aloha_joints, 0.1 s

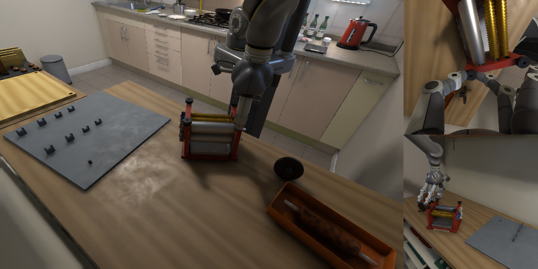R joints -92 33 -54 110 15 63 147, 386 379 161, 0 0 -100, -78 -63 0, 17, tips 0 -20 175, 30 123 158, 0 20 177, -30 119 162. Torso joints 792. Base. Camera 745 682 480, -45 -62 -65, -84 54 7
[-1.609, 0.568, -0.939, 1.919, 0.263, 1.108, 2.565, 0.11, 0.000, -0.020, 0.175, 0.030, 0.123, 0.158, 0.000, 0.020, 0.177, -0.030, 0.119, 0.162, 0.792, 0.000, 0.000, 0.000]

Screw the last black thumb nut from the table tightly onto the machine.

[-1.607, 0.568, -0.938, 1.919, 0.265, 1.104, 2.562, 0.02, 0.000, -0.017, 0.174, 0.030, 0.124, 0.158, 0.000, 0.014, 0.175, -0.030, 0.120, 0.161, 0.791, 0.000, 0.000, 0.000]
